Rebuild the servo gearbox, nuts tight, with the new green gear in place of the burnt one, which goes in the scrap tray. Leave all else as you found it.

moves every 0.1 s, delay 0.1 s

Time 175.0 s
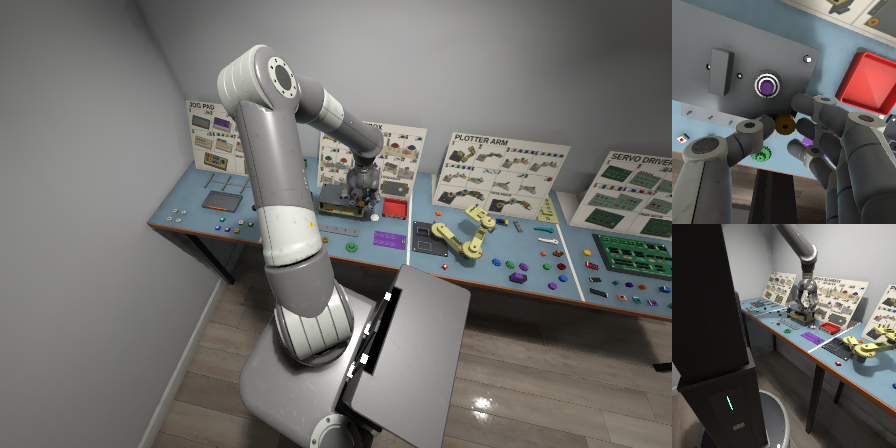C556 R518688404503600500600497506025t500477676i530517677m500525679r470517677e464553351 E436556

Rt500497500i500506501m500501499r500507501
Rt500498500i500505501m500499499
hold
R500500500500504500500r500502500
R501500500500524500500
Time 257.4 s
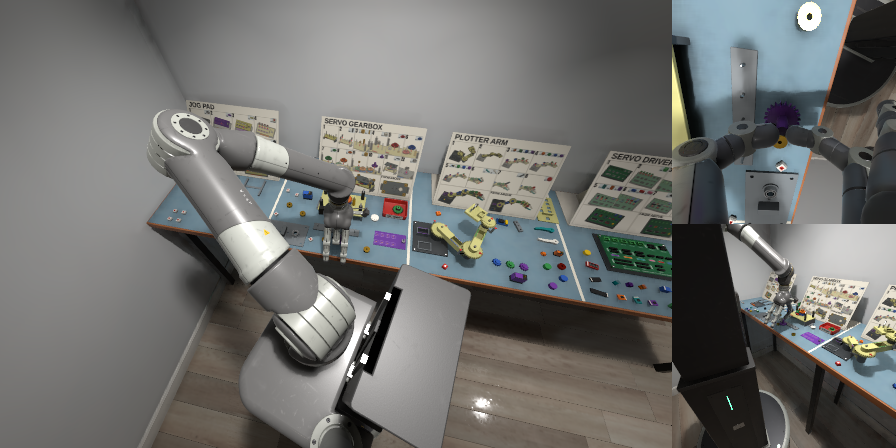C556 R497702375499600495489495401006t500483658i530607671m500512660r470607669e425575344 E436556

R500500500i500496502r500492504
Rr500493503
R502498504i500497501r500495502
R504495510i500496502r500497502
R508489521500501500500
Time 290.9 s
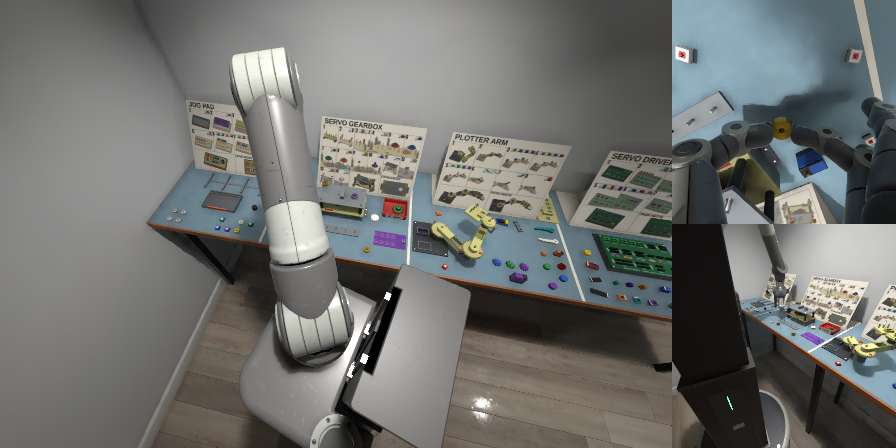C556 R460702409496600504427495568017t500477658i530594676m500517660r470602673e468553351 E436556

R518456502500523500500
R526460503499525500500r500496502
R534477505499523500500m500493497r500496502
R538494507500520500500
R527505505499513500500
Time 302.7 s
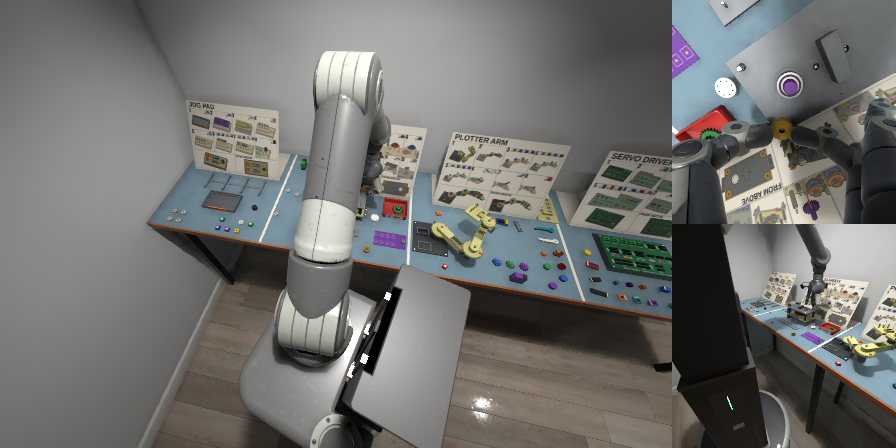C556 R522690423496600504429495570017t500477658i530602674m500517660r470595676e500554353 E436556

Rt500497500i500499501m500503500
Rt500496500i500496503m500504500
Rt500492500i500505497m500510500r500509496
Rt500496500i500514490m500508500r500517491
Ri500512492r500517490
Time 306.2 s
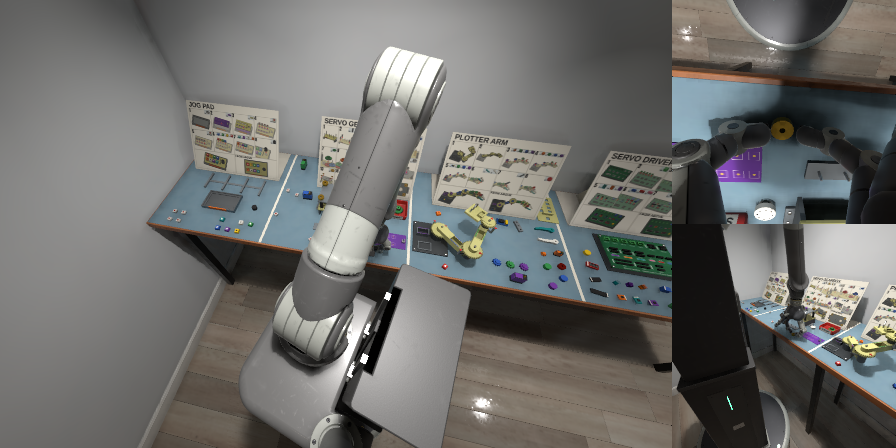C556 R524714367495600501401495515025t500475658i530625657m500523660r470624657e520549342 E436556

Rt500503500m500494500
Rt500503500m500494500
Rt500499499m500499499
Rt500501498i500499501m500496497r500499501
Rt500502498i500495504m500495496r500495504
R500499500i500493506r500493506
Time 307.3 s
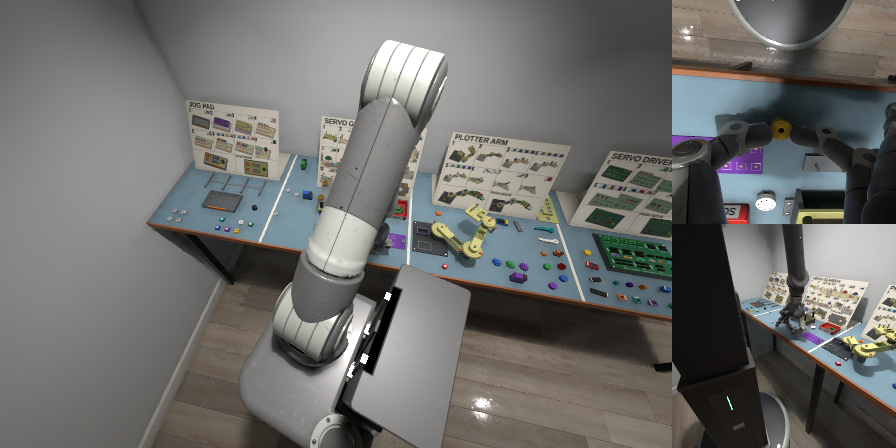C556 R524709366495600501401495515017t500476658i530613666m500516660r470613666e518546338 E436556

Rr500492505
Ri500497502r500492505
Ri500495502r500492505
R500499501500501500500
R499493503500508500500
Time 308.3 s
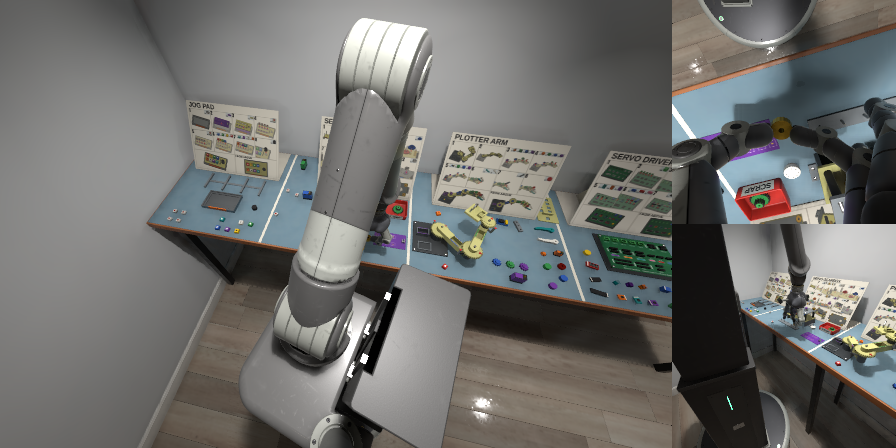C556 R524696371496600503418495557017t500476658i530596676m500516660r470598675e508537332 E436556

R497468526500550500500
R496478531499548501500
R496490538499548501500
R496499543499548500500
R495507543500547499500
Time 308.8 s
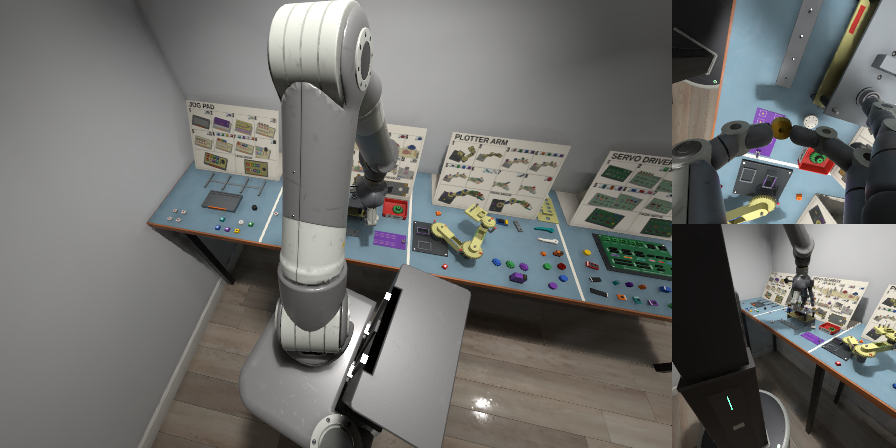C556 R522680387499600505500495600017t500476658i530595676m500516660r470596676e490534331 E436556

R495511541500545499500
R497513529500532500500
R499513514501516500500
R500508504
R500502500501501500500
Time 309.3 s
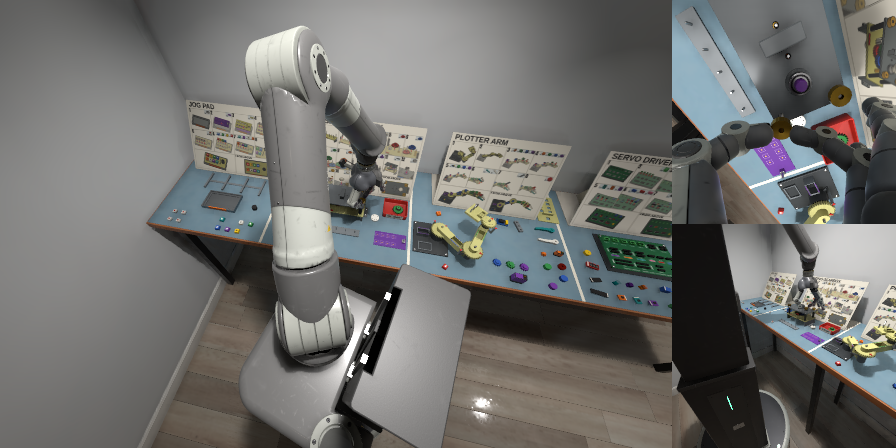C556 R520686404503600503563496578017t500476658i530595676m500516660r470596676e478546346 E436556

hold
hold
hold
R500502499
R500504499
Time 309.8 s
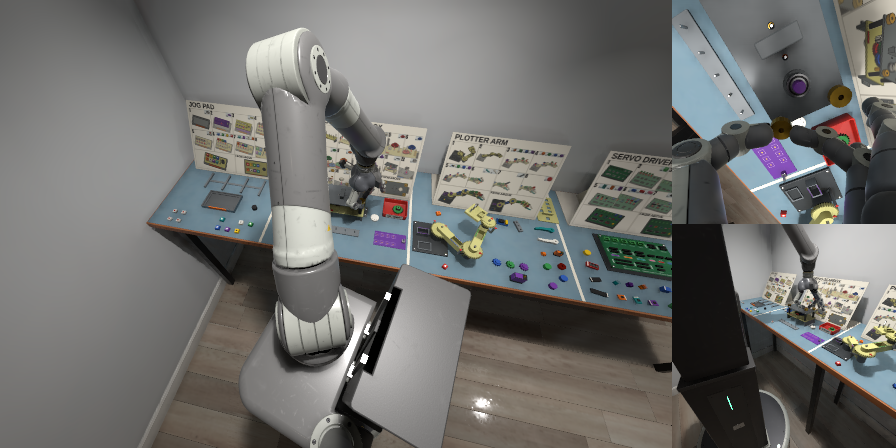C556 R520687405503600504563495577017t500476658i530595676m500516660r470596676e478546346 E436556

R500505499
R500505500
R500505500
R500504500
R500504500
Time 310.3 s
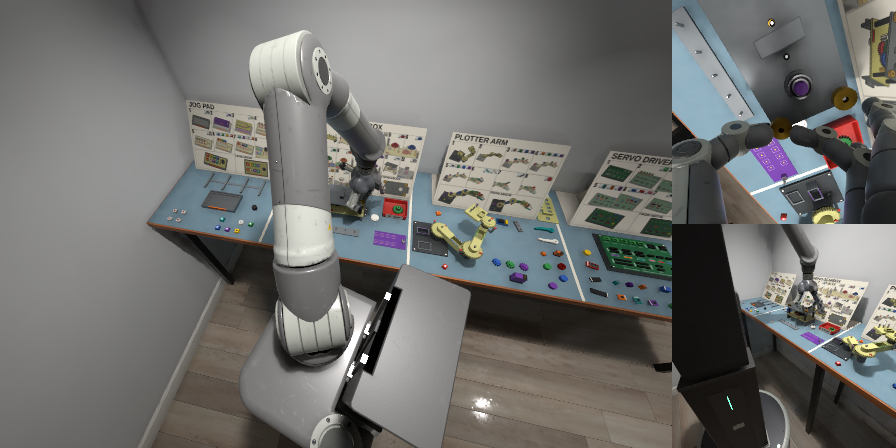C556 R520689405503600504563495577017t500476658i530595676m500516660r470596676e479547348 E436556

R500503500
R500500500
hold
hold
hold
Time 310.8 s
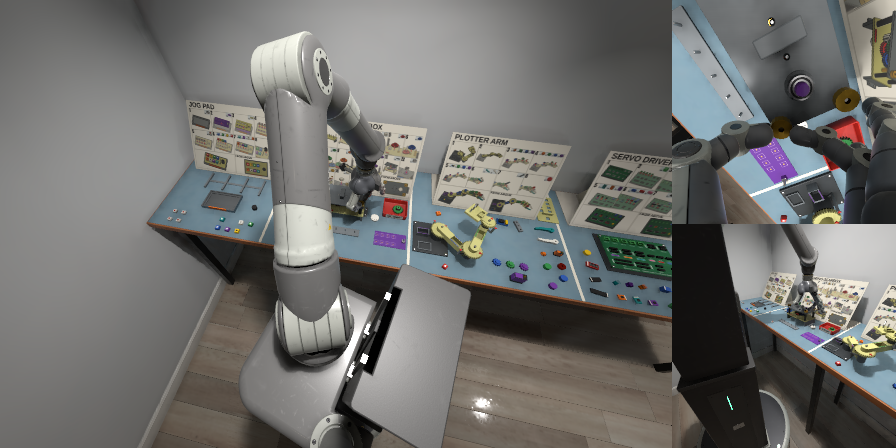C556 R520690405503600504563495577016t500476658i530595676m500516660r470596676e479547348 E436556

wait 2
Rt500504498m500495498
Rt500501499m500498499
Rt500499500m500501500
Rt500498500m500502500
Rt500496500m500504500
Rt500494500i500505497m500509500r500505497
Ri500516491m500509500r500516491
Rt500497500i500520489m500507500r500520487
Rt500499500i500519488r500516490
Ri500514489r500514489
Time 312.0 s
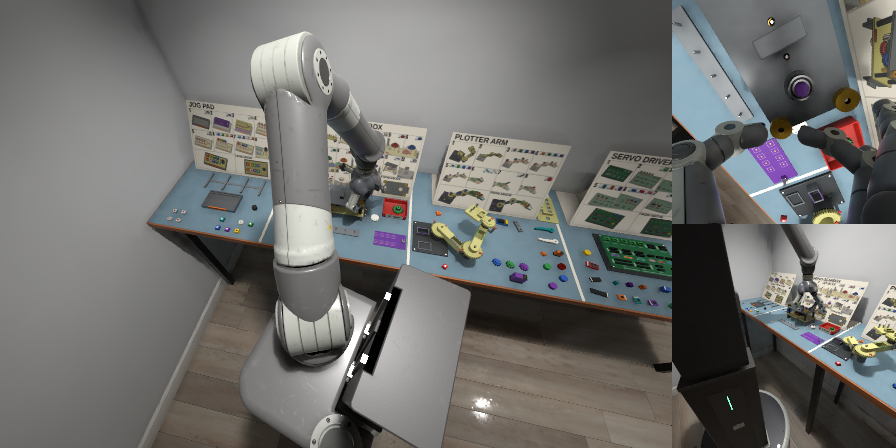C556 R520690405503600504563495577031t500471658i530608669m500525660r470609669e479547348 E436556

Ri500506495r500510492
hold
R500498500i500505496
R500492500i500505496
R500486500i500505496r500501499
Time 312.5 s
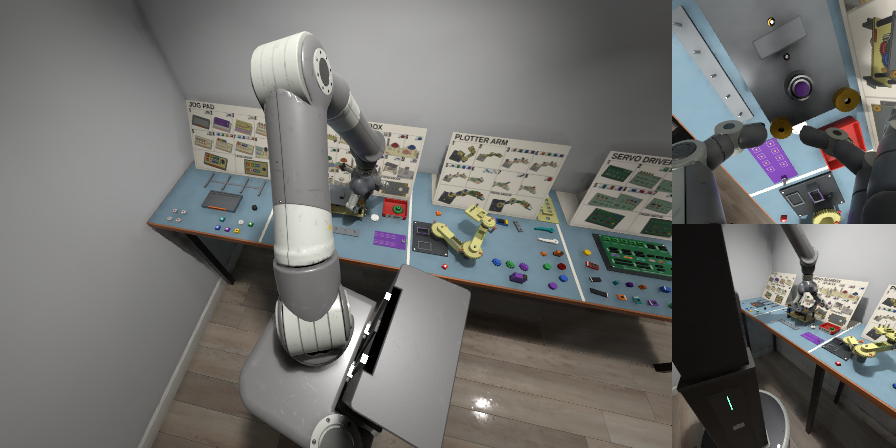C556 R520690405503600504563495577033t500470658i530619662m500527660r470623658e479547348 E436556

R499484500i500504496
R499485499
R500490500
hold
hold
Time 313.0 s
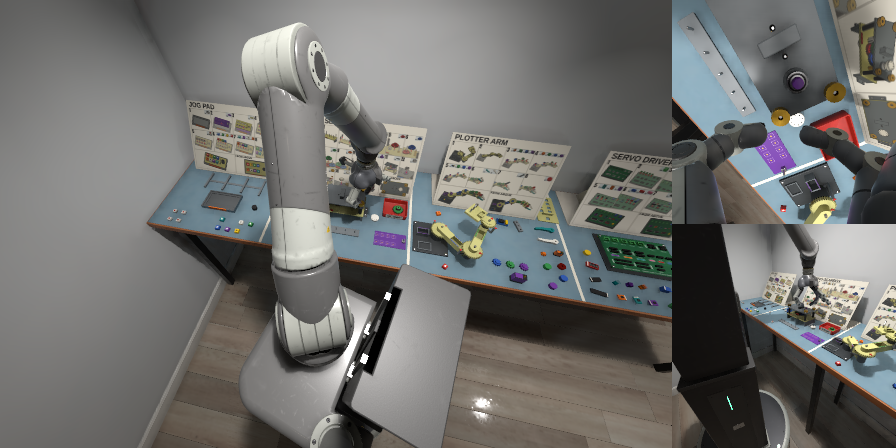C556 R520682405503600504563495577033t500470658i530624657m500527660r470624657e478544344 E436556

hold
Rt500498502i500499501m500503502r500499501
Rt500486512i500491507m500516512r500491507
Rt500464520i500479515m500539519r500479515
Rt500449517i500471518m500549516r500471518
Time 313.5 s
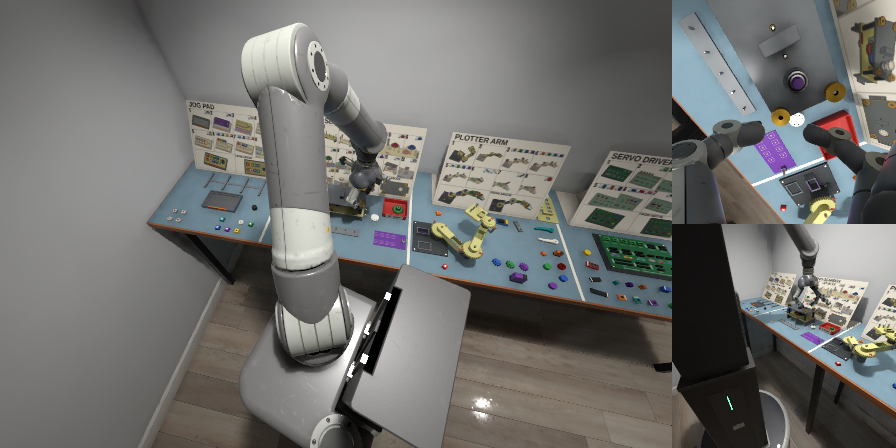C556 R520682405503600504563495577049t500464665i530620661m500536668r470620661e478544344 E436556

Rt500451507i500474515m500542507r500474515
Rt500468499i500484508r500484508
Rt500484496m500514497
Rt500494498m500507498
hold
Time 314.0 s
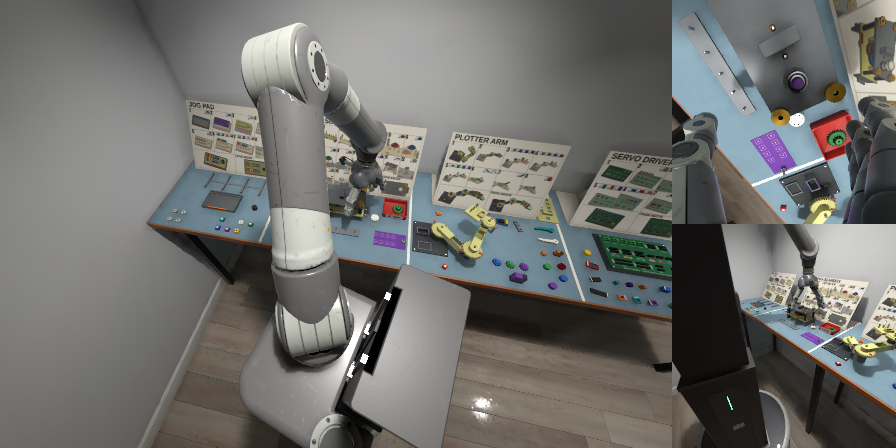C556 R520683405503600504563495577152t500409676i530591678m500587679r470591678e478544344 E436556

R500499500
R500496500m500501500
R499493500500498499500t500509500i500491500m500491500r500491500
R498490500500494499500t500512500i500487500m500488500r500487500
R495491501500486500500t500512500i500488500m500489500r500488500
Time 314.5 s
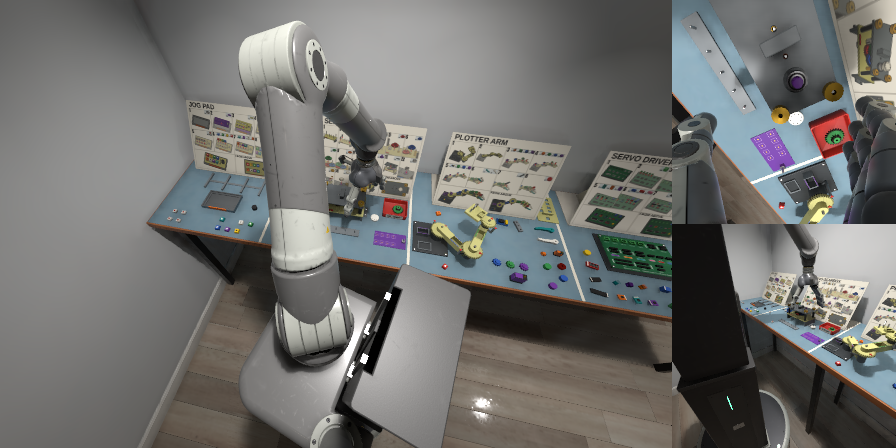C556 R519680405503600504561495579150t500412676i530585678m500585679r470585678e477543343 E436556

R491495501500478500500t500509500i500489500m500489500r500489500
R489499502500474500500t500507500i500488500m500489500r500488500
R489500502500473500500t500507500i500489500m500489500r500488500
R489500502500472500500t500507500i500489500m500489500r500489500
R489500502500472500500t500507499i500488500m500489500r500488500
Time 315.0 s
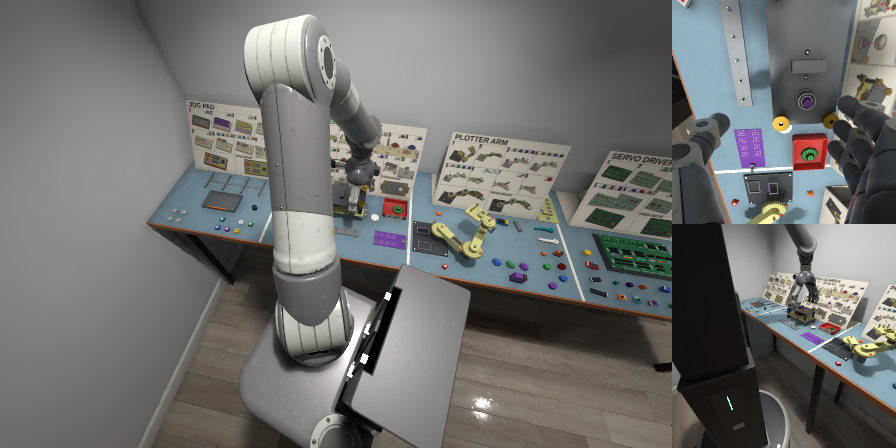C556 R514679406502600505521494598119t500425677i530567678m500568678r470567678e481540340 E436556

R489499502499473500500t500507499i500488500m500489500r500488500
R489499502499473500500t500508499i500488500m500489500r500488500
R488500503500472501500t500509500i500488500m500489500r500488500
R489500502500472501500t500510500i500488500m500488500r500488500
R489500502500473500500t500511500i500488500m500488500r500488500
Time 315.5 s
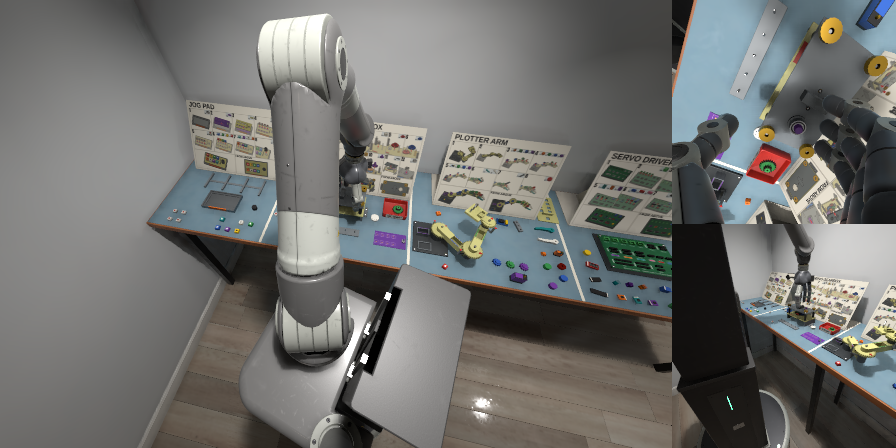C556 R508678407498600505467495594092t500436676i530549678m500551678r470549678e485539339 E436556

R488500502500473500500t500511500i500488500m500488500r500488500
R489500502500473500500t500511500i500488500m500488500r500488500
R489500502500473500500t500511500i500488500m500488500r500488500
R489500503500472500500t500512500i500489500m500487500r500489500
R488500503500472500500t500512500i500495500m500494500r500495500
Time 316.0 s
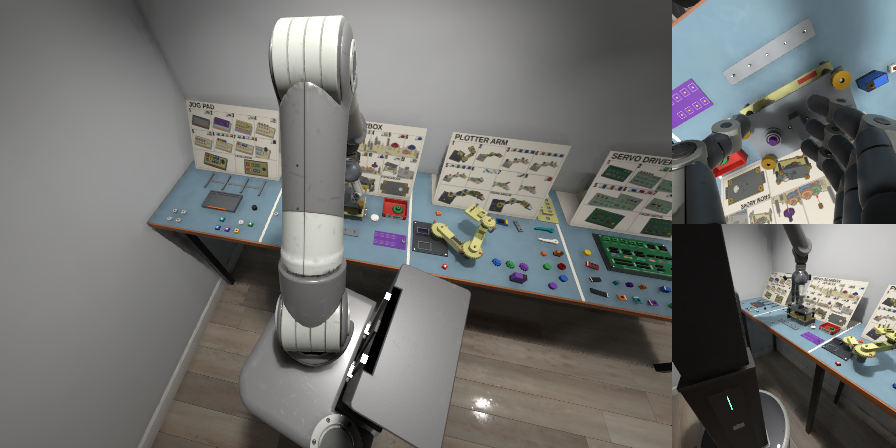C556 R501678408497600503423495564059t500451676i530532678m500533678r470532678e488539338 E436556

R489500502500473500500t500512500i500496500m500495500r500496500
R489500502500473500500t500512500
R489501502500473500500t500512500
R488501502500472500500t500502499i500498499m500497499r500498499
R489501502500472500500t500503500i500499500m500499500r500499500
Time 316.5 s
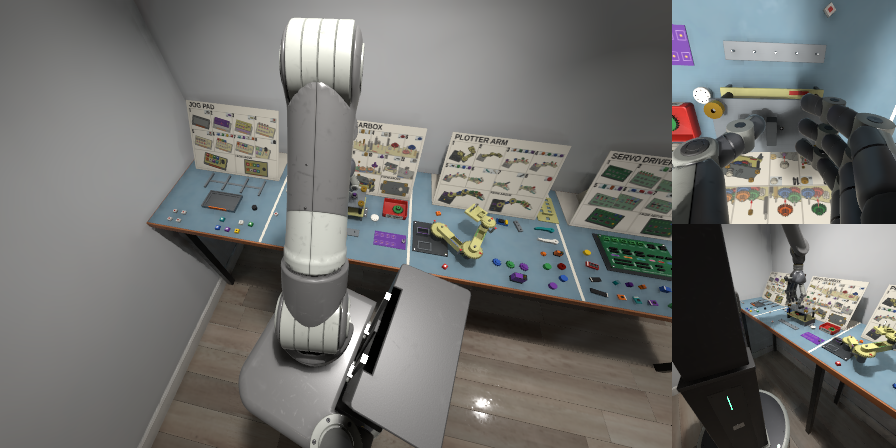C556 R495679409496600501401496515036t500467676i530526678m500527678r470526678e491539339 E436556

R489501502500473500500t500502500m500499500
R489502503500473500500t500507499i500498500m500498500r500498500
R489503503500472500500t500501500i500500499m500500499r500501500
R489504502500472500500t500504499i500498499m500498499r500499499
R489504502500473500500t500501500i500501500m500501500r500501500
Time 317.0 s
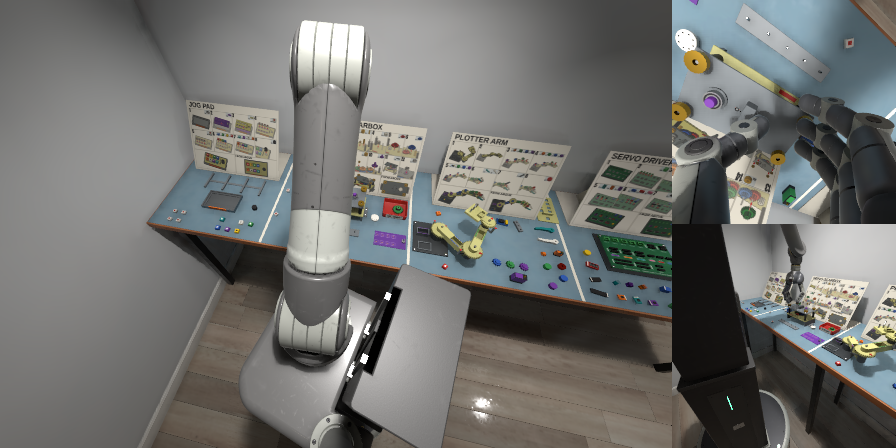C556 R489680411496600499408496462031t500471676i530525678m500525678r470525678e493541341 E436556

R489503502500473500500
R490503502500472499500
R490504502500472500500
R489505502500473500500
R491505502501476500500
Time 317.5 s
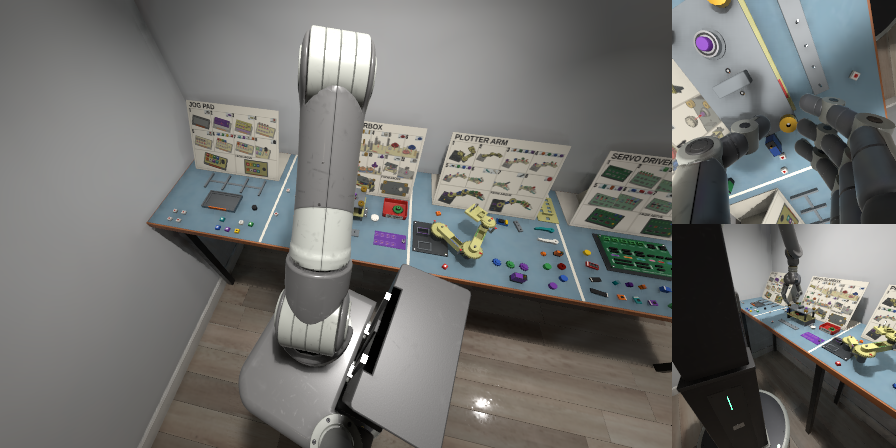C556 R483682412498600497441496420030t500472675i530525678m500525678r470525678e495544344 E436556

R492506501501481500500
R495508500500489500500
R498509500500495500500
R499508500
R500506500
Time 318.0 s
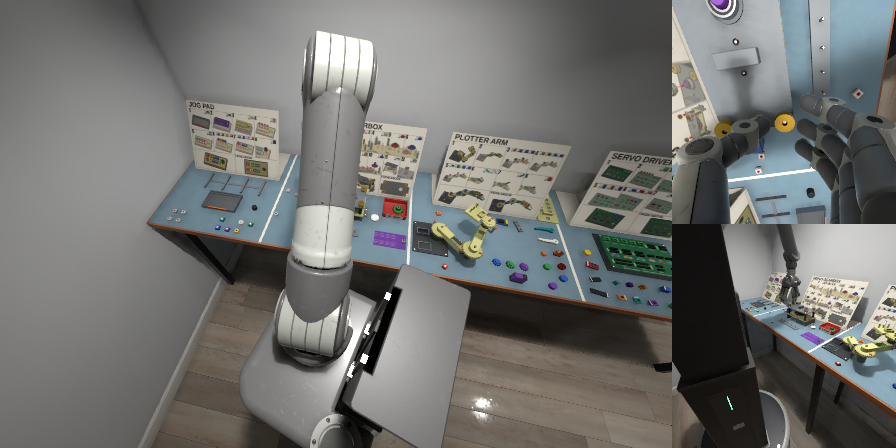C556 R480686412499600497463497407030t500472675i530525678m500525678r470525678e496546346 E436556

R500504500t500507500i500496500m500496500r500495500
R500502500t500509500
Rt500504500i500496500m500496500
Rt500504500i500496500m500501500r500495500
Rt500499500i500496500m500501500r500495500
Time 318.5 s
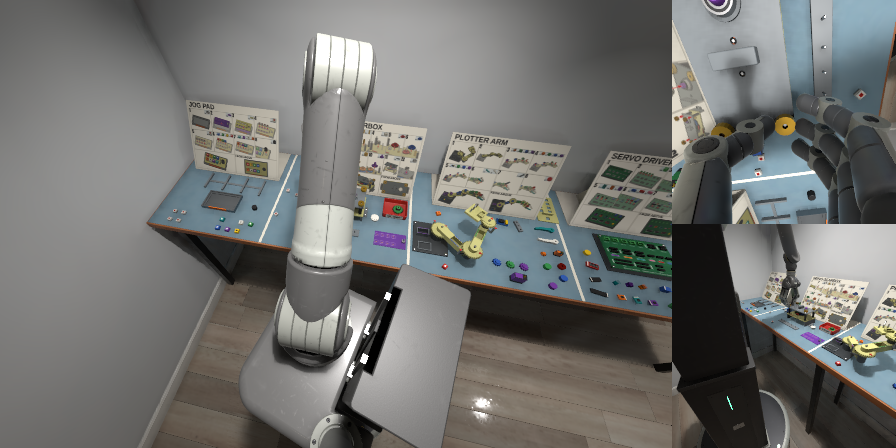C556 R480688412499600497462497407023t500477676i530522678m500523678r470521678e496547348 E436556

Ri500496500
Rt500502500i500501500m500498500r500501500
Rt500507498i500499499m500495499r500499499
Rt500510497i500498499m500494499r500498499
Rt500510497i500497499r500497499
Ri500497499m500494498r500497499
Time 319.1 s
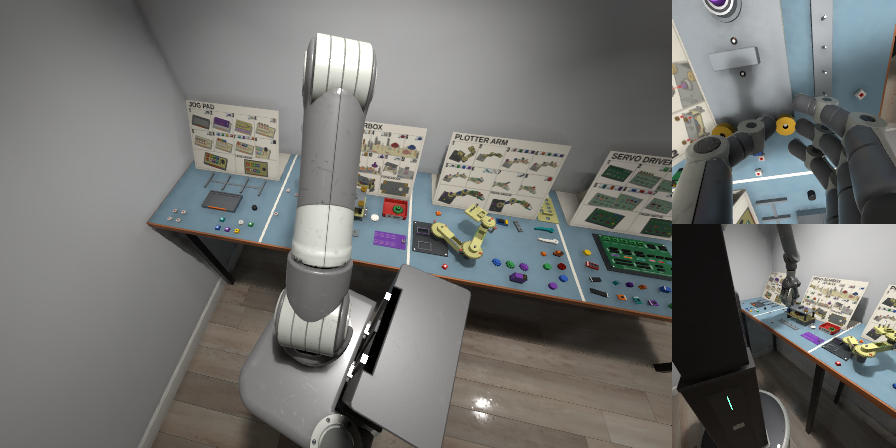C556 R480688412499600497462497407021t500479675i530518677m500523678r470516677e496547347 E436556

Rm500492498
hold
Ri500499500r500499500
hold
R500500499500512500500
R500500498500534500500
R500500498500548500500
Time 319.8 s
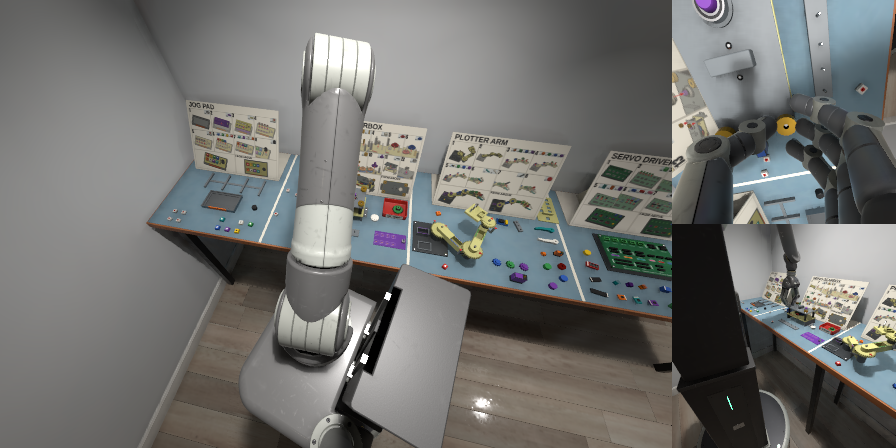C556 R480688412498600497449497414020t500480675i530515676m500523678r470514677e495547347 E436556

R500500498500552500500
R500500498500553500500
R499500498500553500500
R499500498500553500500
R499500499500552500500
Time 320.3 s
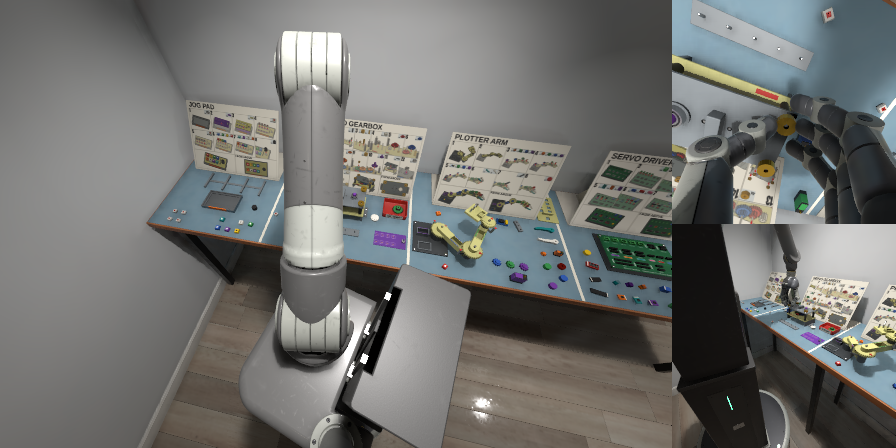C556 R481688412497600500400497497020t500480675i530515676m500523678r470514677e487545346 E436556

R499500499500552500500
R499500499500553500500
R499500499500552500500
R499500500500552500500
R499500500500552500500e471503497
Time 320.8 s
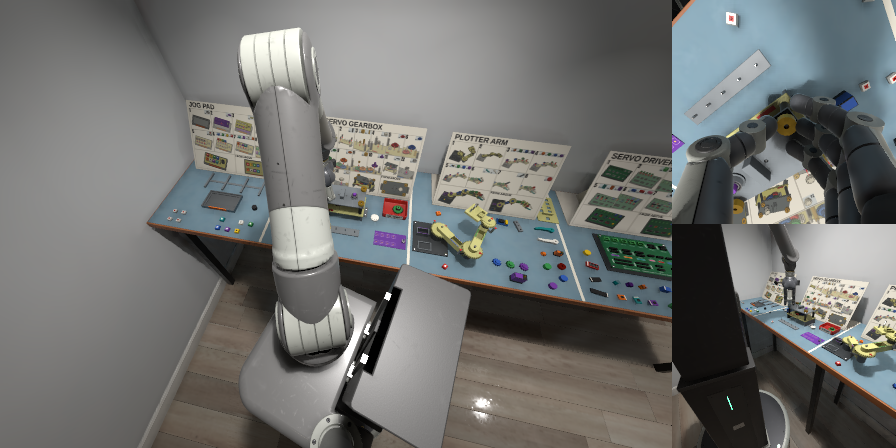C556 R480688411498600503444496583020t500480675i530515676m500524679r470514677e476544345 E436556

R499500500500552500500
R499500501500552499500
R499500501500553499500
R499500501500552500500
R500500501500552500500
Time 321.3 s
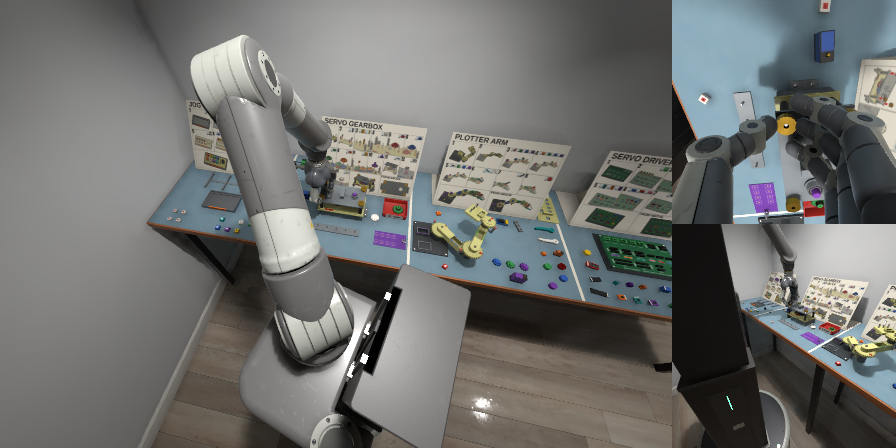C556 R480688411501600503541496591020t500480675i530515676m500524679r470514677e460547343 E436556

R500500501500552500500
R500500501500552499500
R501500501500540499500t500504499m500495499
R501500500500519500500t500501500m500499500
Rt500499500i500502500m500502500r500502500
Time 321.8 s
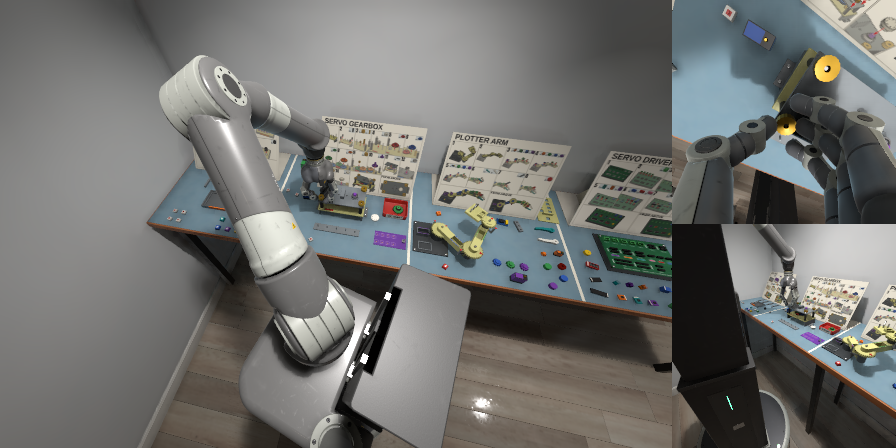C556 R479688412504600501596496528021t500480676i530515676m500524679r470514677e446554343 E436556

Rt500497500i500503500m500503500r500503500
Rt500496499i500505500m500504499r500505500
Rt500495500i500506501r500508501
Ri500506501m500500499r500508501
Rt500497500i500505501m500498500r500506501
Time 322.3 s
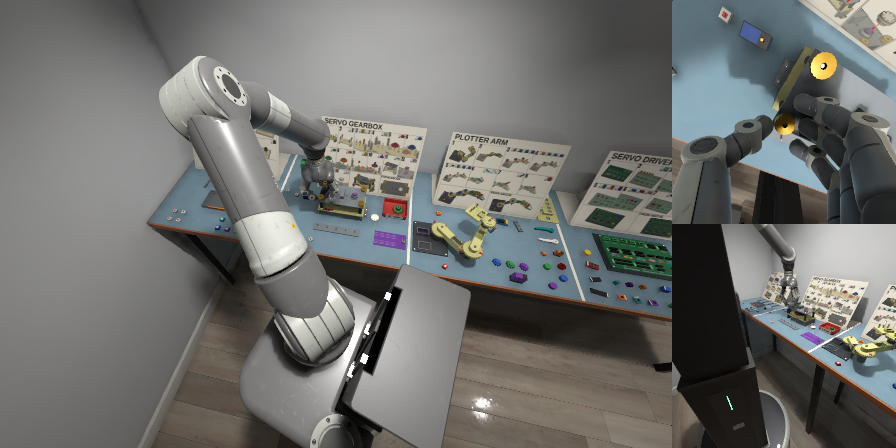C556 R480688412503600501596497527029t500475676i530520677m500528678r470520677e445554343 E436556

R500500500500488500500r500504501
R501500500500466500500i500502501
R501500500500452500500i500502501
R501499500500448500500
R500499499500448500500
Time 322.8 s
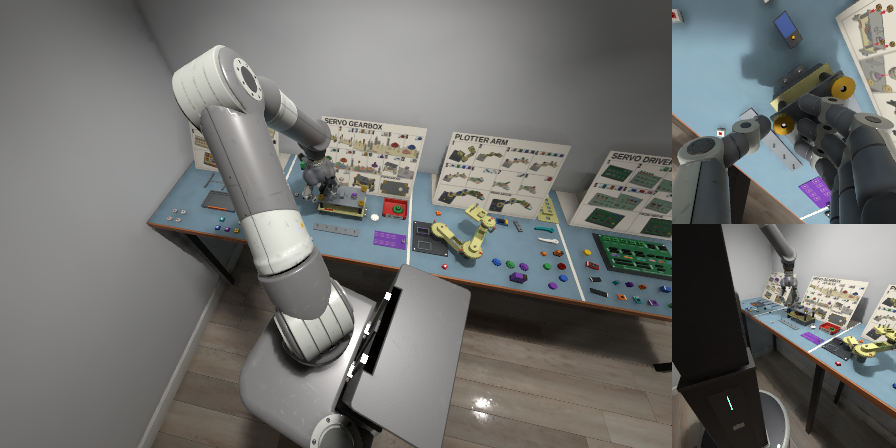C556 R480688412503600503568496573029t500473676i530525678m500525678r470525678e452551343 E436556

R500500499500448500500
R501500500500448500500
R501499501500448500500
R500499500500448500500
R500499500500448500500
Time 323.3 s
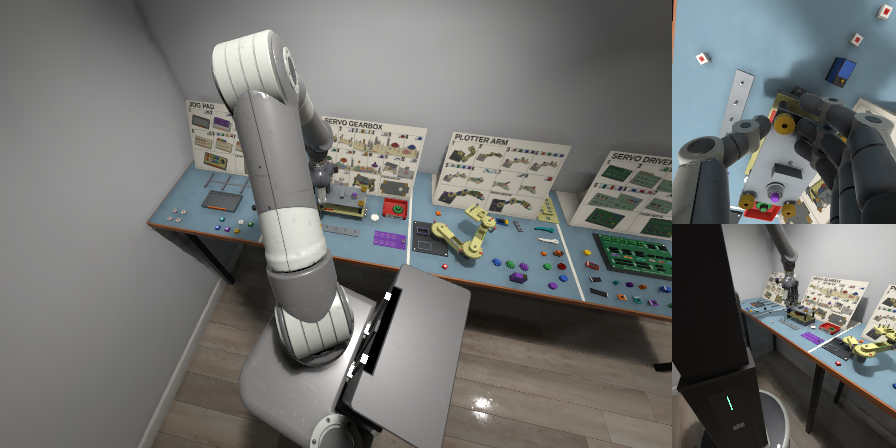C556 R480688412500600504474496597029t500473676i530525678m500525678r470525678e467545344 E436556

R500500500499448500500
R501500500499448500500
R501500500500448501500
R500500500500448501500
R500500500500448500500
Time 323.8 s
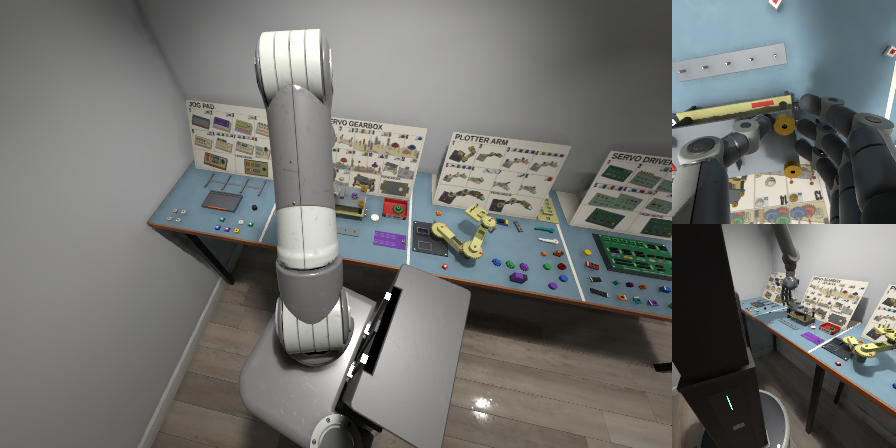C556 R480688412497600501404496529029t500473676i530525678m500525678r470525678e481544345 E436556

R500500501500448500500
R500500501500448500500
R500500500500448500500
R500500500500448500500t500505500i500495500m500495500r500495500
R500500501500448500500
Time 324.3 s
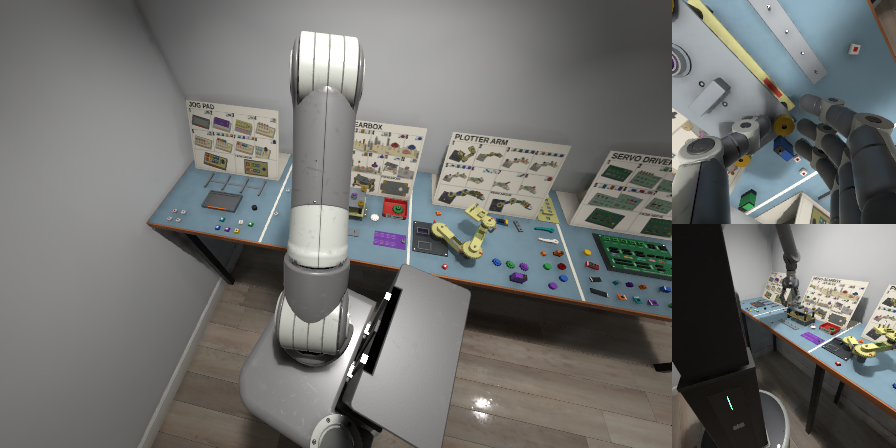C556 R480688412497600498425497434029t500473676i530525678m500525678r470525678e492546347 E436556

R500500501500460500500i500495500m500495500r500495500
R500500501500482500500t500505500i500494500m500498500r500495500
R500500500500496500500t500502500i500499500r500499500
Rt500503499i500499499m500496499r500499499
Rt500506498i500498499m500494498r500498499
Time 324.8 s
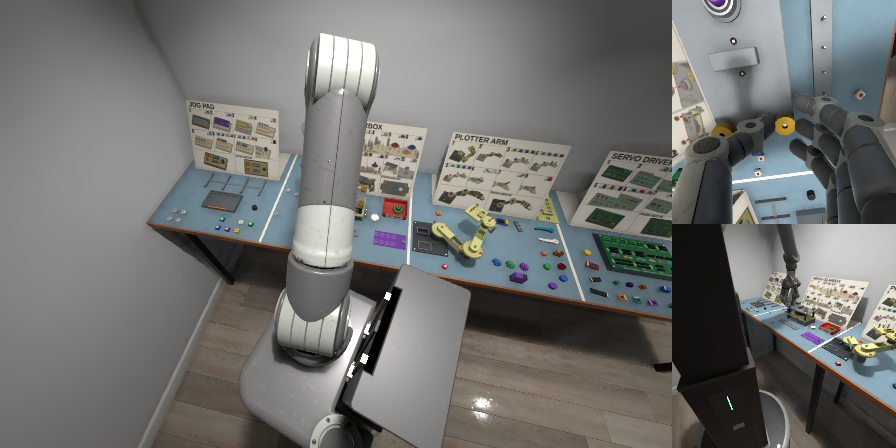C556 R480688412499600497463497407022t500478676i530518678m500523679r470519678e497547348 E436556

R500500500500513500500t500508496i500497498m500493497r500497498
R500500500500534500500t500508497i500497499r500497499
R500500499500548500500t500508497i500497499m500492498r500497499e482496498
R500500499500552500500
R500499498500552500500
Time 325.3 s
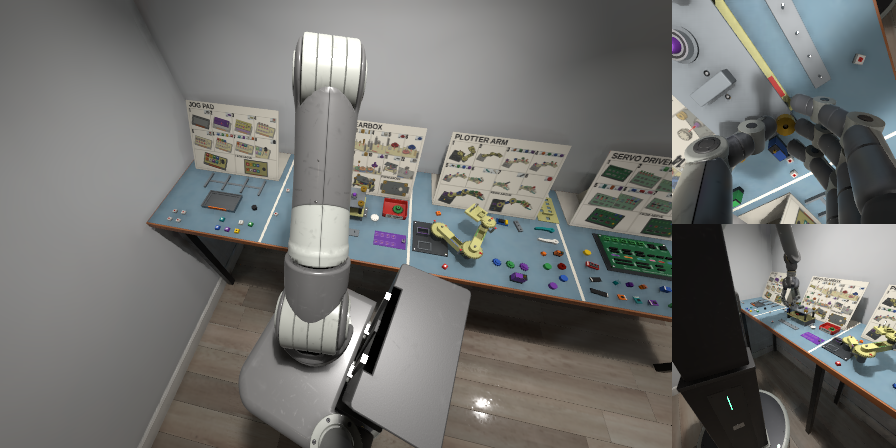C556 R480688412497600498420497440020t500480675i530515676m500523678r470515676e492546347 E436556

R500499498500552500500
R500500499500553500500
R500500499500553500500m500491497
R499500499500552500500
R499500499500552500500
